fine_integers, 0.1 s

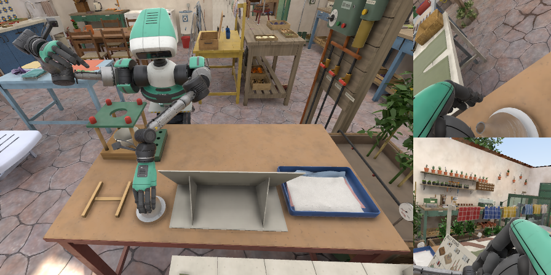R 521 -137 485, 0 76 -65, 71 46 53, 0, tips 21 44 80, 18 47 124, 6 44 75, -10 40 66, -22 38 59. L 758 37 94, 1 0 -100, -100 0 -1, 96, tips 15 10 124, 21 -101 126, 4 -103 125, -12 -104 121, -28 -102 103. Base. Camera 1163 283 696, -77 -3 -63, -2 100 -3
52104,-13722,48484,-10025,-23934,-10955,0,2139,4398,8027,1771,4743,12446,578,4392,7470,-1010,4025,6599,-2238,3839,5947,75781,3677,9412,-22138,22214,-49,9600,1482,967,12376,2082,-10139,12564,424,-10334,12544,-1223,-10423,12149,-2847,-10244,10335,0,0,0

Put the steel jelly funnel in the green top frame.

52114,-13715,48533,-10021,-23938,-10957,0,2179,4351,8080,1735,4781,12420,567,4357,7537,-1014,4012,6650,-2235,3840,5938,75782,3573,6360,-22118,22216,-95,9600,1487,975,12411,2095,-10276,12519,421,-10314,12545,-1227,-10404,12153,-2845,-10268,10366,-11,1,0
